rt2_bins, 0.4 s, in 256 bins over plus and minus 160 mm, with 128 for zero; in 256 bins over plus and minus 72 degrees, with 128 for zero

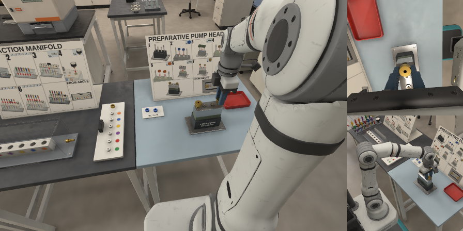R 450 -104 992, 0 -1 -100, -100 3 0, 25. Camera 2 139 1423, 67 -9 -74, -14 -99 0

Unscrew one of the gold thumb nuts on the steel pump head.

0 128 128 128 129 129 216 208
